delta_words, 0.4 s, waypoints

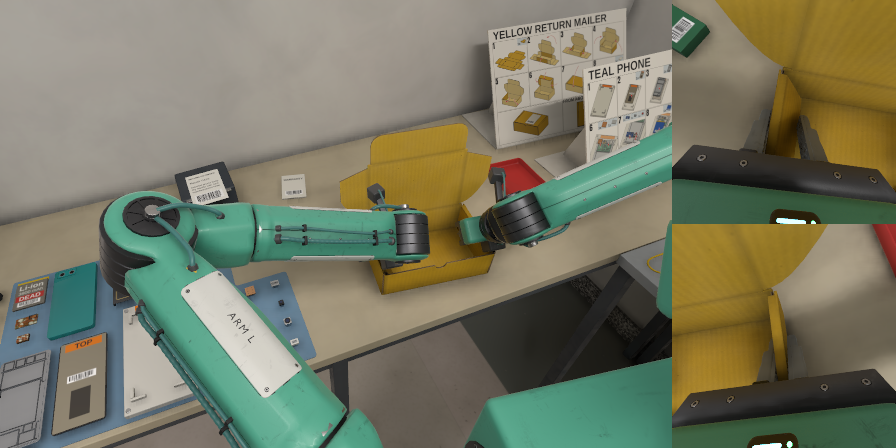R 259 663 632, -13 79 60, 98 0 22, 9. L 60 653 587, -16 79 59, 97 3 23, 34. Base. Camera 687, -2 70 71, 100 3 0

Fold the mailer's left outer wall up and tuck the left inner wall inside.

R down 1 tipaway 1 close 3 L left 10 down 3 near 1 tipnear 1 tipleft 7 close 16 B500500500
